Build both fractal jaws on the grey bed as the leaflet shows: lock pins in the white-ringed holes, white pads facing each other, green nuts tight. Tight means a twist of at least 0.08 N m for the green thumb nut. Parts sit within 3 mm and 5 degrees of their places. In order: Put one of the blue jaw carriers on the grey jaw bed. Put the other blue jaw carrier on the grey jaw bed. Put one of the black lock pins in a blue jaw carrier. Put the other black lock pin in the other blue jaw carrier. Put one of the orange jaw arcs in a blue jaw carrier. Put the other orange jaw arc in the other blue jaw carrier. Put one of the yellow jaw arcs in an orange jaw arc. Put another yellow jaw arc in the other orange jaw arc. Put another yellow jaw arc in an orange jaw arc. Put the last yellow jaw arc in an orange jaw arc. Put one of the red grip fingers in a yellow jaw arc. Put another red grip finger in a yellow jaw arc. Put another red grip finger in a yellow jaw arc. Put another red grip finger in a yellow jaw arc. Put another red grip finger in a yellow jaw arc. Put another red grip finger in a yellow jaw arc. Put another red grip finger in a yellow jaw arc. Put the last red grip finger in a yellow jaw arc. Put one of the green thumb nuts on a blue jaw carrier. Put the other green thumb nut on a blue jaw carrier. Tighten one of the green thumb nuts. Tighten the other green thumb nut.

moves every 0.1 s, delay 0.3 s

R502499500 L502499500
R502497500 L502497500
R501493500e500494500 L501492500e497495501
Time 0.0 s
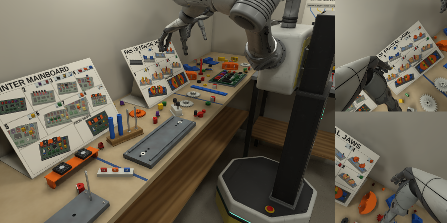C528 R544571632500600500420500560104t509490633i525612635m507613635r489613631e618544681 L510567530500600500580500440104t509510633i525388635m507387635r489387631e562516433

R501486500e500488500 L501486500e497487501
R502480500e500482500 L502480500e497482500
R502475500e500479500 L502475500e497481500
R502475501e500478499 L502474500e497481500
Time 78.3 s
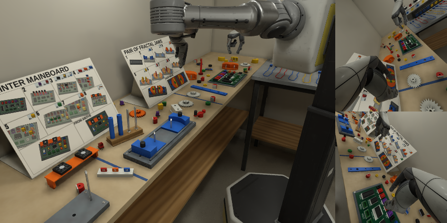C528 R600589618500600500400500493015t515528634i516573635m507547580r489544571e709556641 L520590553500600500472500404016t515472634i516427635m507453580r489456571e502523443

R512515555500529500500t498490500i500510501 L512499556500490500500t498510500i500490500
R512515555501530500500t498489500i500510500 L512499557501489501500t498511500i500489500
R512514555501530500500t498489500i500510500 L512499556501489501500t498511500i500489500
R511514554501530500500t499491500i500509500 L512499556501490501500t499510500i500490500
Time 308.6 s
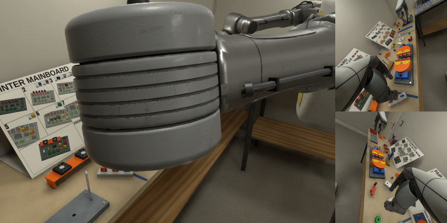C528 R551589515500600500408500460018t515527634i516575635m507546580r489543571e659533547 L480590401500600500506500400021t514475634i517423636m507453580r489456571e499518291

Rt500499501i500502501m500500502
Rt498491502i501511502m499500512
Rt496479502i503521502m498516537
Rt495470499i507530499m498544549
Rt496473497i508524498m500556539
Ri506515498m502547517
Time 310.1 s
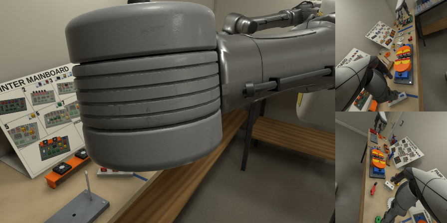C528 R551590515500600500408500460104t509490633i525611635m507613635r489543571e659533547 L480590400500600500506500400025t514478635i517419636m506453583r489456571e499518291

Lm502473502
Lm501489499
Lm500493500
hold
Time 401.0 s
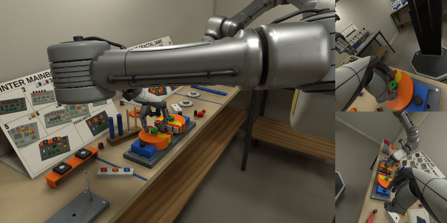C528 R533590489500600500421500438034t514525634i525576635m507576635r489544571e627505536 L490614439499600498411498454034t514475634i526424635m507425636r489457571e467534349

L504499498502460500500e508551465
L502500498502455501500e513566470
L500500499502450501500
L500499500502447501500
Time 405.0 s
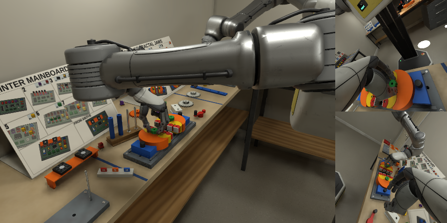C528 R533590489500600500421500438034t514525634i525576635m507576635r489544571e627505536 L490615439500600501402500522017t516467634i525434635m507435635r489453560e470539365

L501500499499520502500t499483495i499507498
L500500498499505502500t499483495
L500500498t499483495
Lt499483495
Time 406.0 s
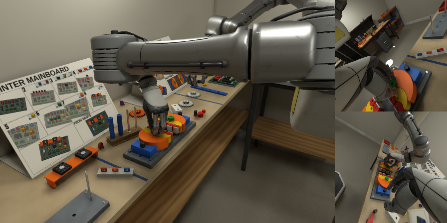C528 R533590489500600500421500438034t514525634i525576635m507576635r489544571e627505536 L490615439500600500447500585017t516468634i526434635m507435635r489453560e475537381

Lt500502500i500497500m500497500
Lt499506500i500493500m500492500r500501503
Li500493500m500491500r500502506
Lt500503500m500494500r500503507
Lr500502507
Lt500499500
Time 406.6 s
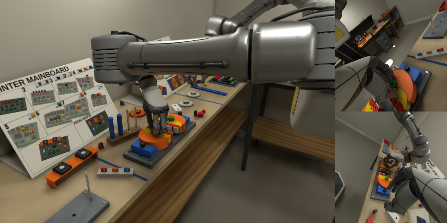C528 R533590489500600500421500438034t514525634i525576635m507576635r489544571e627505536 L490615439500600500447500585026t515472634i526429635m507430635r489454561e475537381

Lr500500503
L501497498
L501496498500498500500
L500495499500481500500
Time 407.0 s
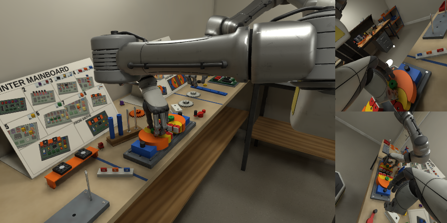C528 R533590489500600500421500438034t514525634i525576635m507576635r489544571e627505536 L490615439500600500447500585034t514475634i526425635m507425635r489457570e475537381

L500496499500460500500
L499497497500448499500e488501466
L499498497501445499500
L500498498501445500500
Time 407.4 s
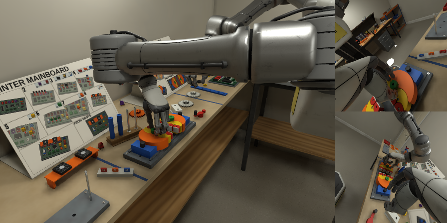C528 R533590489500600500421500438034t514525634i525576635m507576635r489544571e627505536 L490614439499600500439500579033t514474634i526425635m507424635r489457571e474537380

L501499498501445500500e489498452
L500499498501445499500
L500499498501446499500e494492453
L500499498501449499500
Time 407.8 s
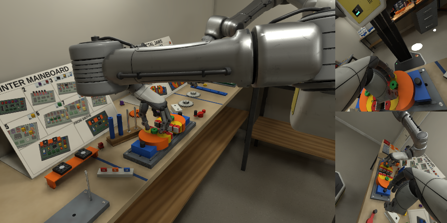C528 R533590488500600500421500438034t514525634i525576635m507576635r489544571e627505536 L490614439499600499401499514033t514474634i526425635m507424635r489457571e469538364

L500499499502452500500e498483468
Re498504500 L500500499502455500500
L503499499502459500500e501509470
L505499498502461499500e507547466
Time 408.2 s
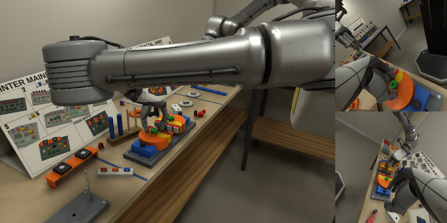C528 R533589488500600500421500438034t514525634i525576635m507576635r489544571e627505536 L490614439499600498419498442033t514474634i526425635m507424635r489457571e467533345

L503498498502457500500e512563467
L499500498501450501500
L500500499501447501500
L501499500501446501500t500498500i500501500m500501500
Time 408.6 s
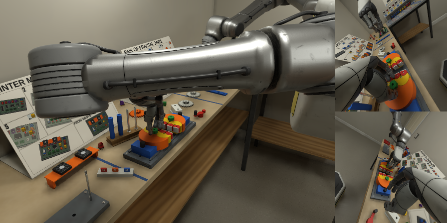C528 R533590489500600500421500438034t514525634i525576635m507576635r489544571e627506536 L491614439500600498466498406033t515474634i526425635m507424635r489457571e467537333

L501501500501445502500t501495500i500504500m500505500
L500503500501447502500i500504500
L501502500500465502500t501495500i500505500m500505500
L501501500500485501500t501496500i500505500m500505500
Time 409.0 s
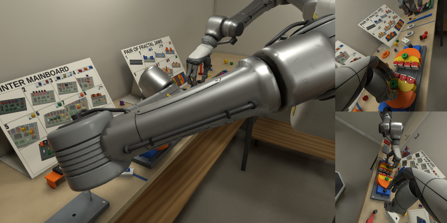C528 R533589488500600500421500438034t514525634i525576635m507576635r489544571e627506536 L490614439502600499538498408033t515474634i526425635m507425635r489457571e473561330

L501501499499497501500t501496500i500505500m500505500
L501501498499502501500t500501500i500505500m500505500
L501501498500517501500t500499500i500501500m500501500e493486487
L501501499500534500500t501493498i499503499m500504498r500500499
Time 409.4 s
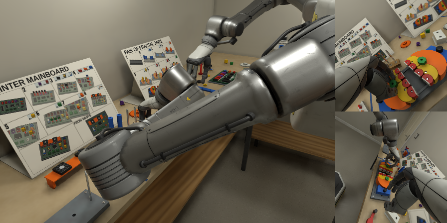C528 R533590489500600500421500438034t514525634i525576635m507576635r489544571e627506536 L490615439501600501579500438021t515468634i526431635m507431635r489457571e479574339

L500500498500541500500t501486496i499505498m499507497r500500497
L500499498501541499500t502482494i498508497m499508496
L500498498501540499500t501483495r500500497e488463484
L501498499501538499500t501484495m500509496r500500497
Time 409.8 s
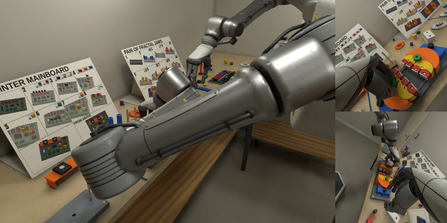C528 R533590489500600500421500438034t514525634i525576635m507576635r489544571e627506536 L490615439500600499562500422019t516468634i526433636m507432636r489457571e476569335

L501498499501538499500t501484495i499509497m500508497r500500497
L501499499501538499500t501484495r500500497
L501499499500537499500t501484495i499508498r500499497
L501498499500537499500t501484495r500499497
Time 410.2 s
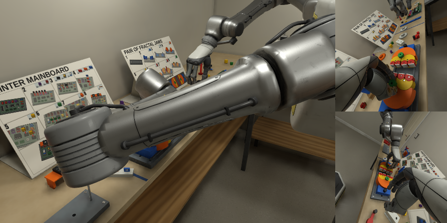C528 R533590488500600500421500438034t514525634i525576635m507576635r489544571e627506536 L490615439499600499510499400017t516466634i525433635m506433635r489457567e471555328

L500498499500537500500t501484495
L501499499500537500500t501484495r500499498
L501499499500537500500t501484495
L502499499499538499500t500484495r500499499
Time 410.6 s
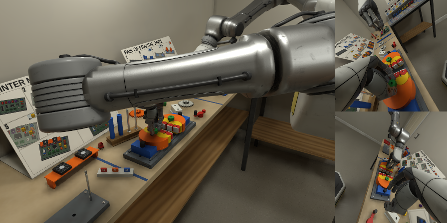C528 R533590488500600500421500438034t514525634i525576635m507576635r489544571e627506536 L490616439499600499463499407017t516466634i526433635m506433635r489456563e467535335

L502499499499539499500t500484495r500498499
L502499499499541500500t500484495
L502499499499547500500t500484495e507510546
L502499499499553500500t500484495
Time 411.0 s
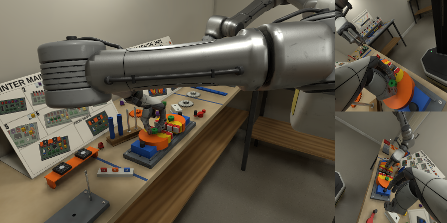C528 R533590488500600500421500438034t514525634i525576635m507576635r489544571e627506536 L490615439499600501417500444017t516466634i525433635m506433635r489455561e467534345

L502500499499556500500t500484495e513504555
L501500499499557501500t500483495
L501500499499557502500t500483495e516501548
L502500498499554502500t500486496i499506498m500506498
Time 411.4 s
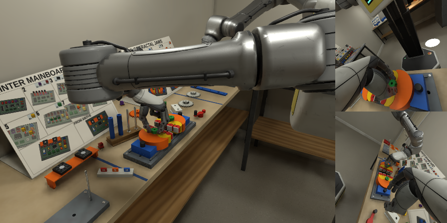C528 R533589489500600500421500438034t514525634i525576635m507576635r489544571e627506536 L490615439500600501400500508017t516466634i525434635m506433635r489453560e469538361

L502500498498536501500t500495498i500502499m500502499
L501500498498516501500t500500499i500499500m500499500
Lt500500499
L500500498500500501500t500500501i500499500m500499500
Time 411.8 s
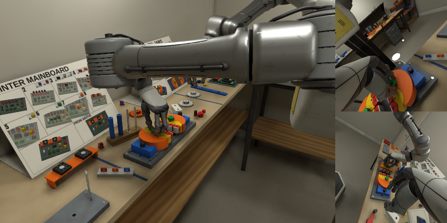C528 R533590489500600500421500438034t514525634i525576635m507576635r489544571e627505536 L490615439501600501436499577017t516467634i525434635m506434635r489453560e474538378

Lt500499500i500498500m500498500
Lt500501500i500497500m500497500
Lt499505499i500493500m500493500r500501503
Lt499506500i500493500m500493500r500501505
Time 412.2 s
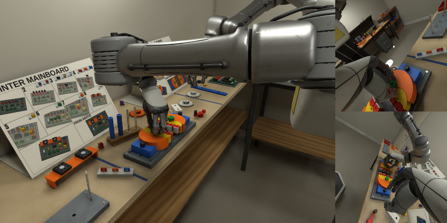C528 R533590489500600500421500438034t514525634i525576635m507576635r489544571e627505536 L490615439501600500447500585021t515470634i526433635m506433635r489453560e475538381

Lt499504500r500501506
Lt500501500r500501506
L501497499t500499500r500502505
L501496498500498500500r500502504
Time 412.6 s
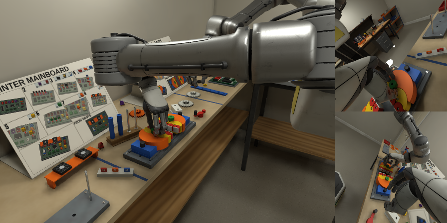C528 R533590489500600500421500438034t514525634i525576635m507576635r489544571e627505536 L490615439500600500447500585032t515474634i526426635m506426635r489454563e475538381

L500495498500480500500e496497493
L500496498500460500500e491497479
L499497498500448500500r500500501e488500467
L499498498500445500500
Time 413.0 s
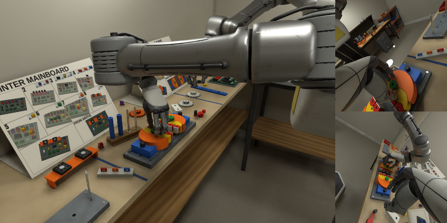C528 R533590489500600500421500438034t514525634i525576635m507576635r489544571e627505536 L490615439500600500446500584034t514475634i526424635m506424635r489456570e475538381

L500498498501445499500
L500499499501445499500e489498451
L500499499501445500500
L500498499501446500500
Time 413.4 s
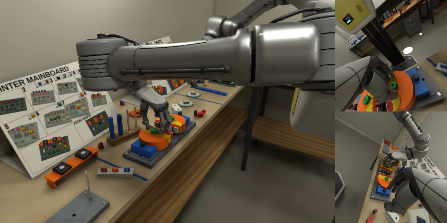C528 R533589489500600500421500438034t514525634i525576635m507576635r489544571e627506536 L490614439499600499406499534034t514474634i526424635m506424635r489456571e471537369

L501498498502449499500e496488457
L500499498502452500500
L500499498502455500500
L503499499502459499500e502512471
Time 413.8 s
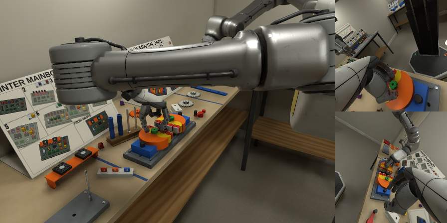C528 R533590489500600500421500438034t514525634i525576635m507576635r489544571e627506536 L490614439499600498410498457034t514474634i526424635m506424635r489456571e467535350

L504499499502461499500e507547466
L502500498502456500500e512564468
L500500498502450501500
L500499500502447501500
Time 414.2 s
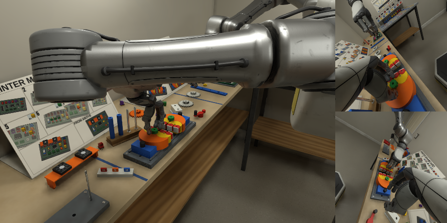C528 R533590488500600500421500438034t514525634i525576635m507576635r489544571e627505536 L490614439500600498454498411034t514474634i526424635m506424635r489456571e466531337

L501499500501446501500t500499500
L501501500500446502500t501496500i500504500m501504500
L501502500500447502500
L501502500500464502500t501496500i500504500m500504500
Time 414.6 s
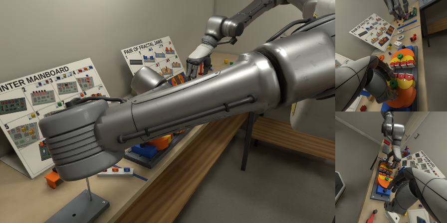C528 R533589488500600500421500438034t514525634i525576635m507576635r489544571e627506536 L490614439501600499520499402034t514474634i526424635m506424635r489456571e472556328

L501501500t500497500i500504500m500504500
L501501499500497501500t500497500i500504500m500504500
L500500498500502501500t500497500i500504500m500504500
L500500498500517500500t500497500i500499500m500504500e493485487
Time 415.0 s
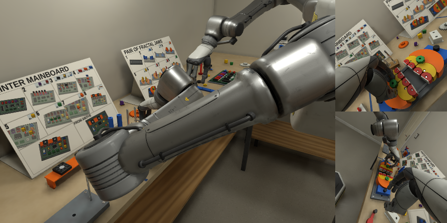C528 R533590489500600500421500438034t514525634i525576635m507576635r489544571e627506536 L490615439501600500577499436026t515470634i526428635m507428635r489456571e478573339

L501500499500534500500t500497500i500499500m500499500
L501500499500541500500t500497499i499503499m500502499r500500499
L501499498501541500500t501490497i499507499m500505498r500500497
L500499498501539499500t501485495i499510497m499509496e488463484
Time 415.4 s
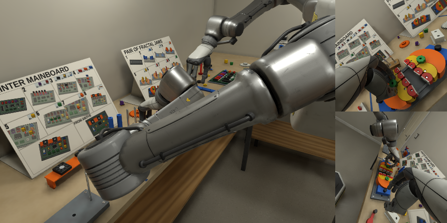C528 R533590489500600500421500438034t514525634i525576635m507576635r489544571e627506536 L490615439500600500573500431020t516467634i526431635m507432635r489456571e478572338

L501499499501537499500t501486496r500500497
L501498499501524499500t501486496m500509497r500500497
L501498499501510499500t501486496i498507498r500500497
Lt501485495r500500497
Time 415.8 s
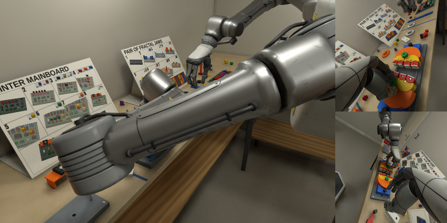C528 R533590488500600500421500438034t514525634i525576635m507576635r489544571e627506536 L490615439499600499523499403017t516465633i526432635m507432635r489456569e473559329

Lt501485495r500499497
L501499498500501500500t500491497i499505499m500505498r500499497
L501500499500513500500t500491497r500499497
L501500499500528500500t500491497
